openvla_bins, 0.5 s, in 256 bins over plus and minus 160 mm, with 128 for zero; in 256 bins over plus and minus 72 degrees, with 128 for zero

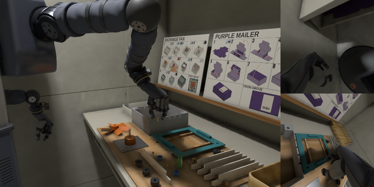R 69 88 845, -2 99 11, 88 7 -46, 12, tips 15 27 125, 15 66 125, 6 43 74, -10 40 66, -21 39 59. L -505 229 1115, -23 97 -11, -49 -21 -85, 10, tips 15 -29 125, 15 -64 125, 6 -44 74, -10 -40 66, -22 -39 60. Base. Camera 1189, -3 -98 -22

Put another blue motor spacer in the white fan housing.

126 166 41 125 139 134 32 128 128 128 128 128 128 128 128 128 128 128 128 128 128 128 128 128 128 128 128 128 27 128 128 128 128 128 128 128 128 128 128 128 128 128 128 128 128 128 128
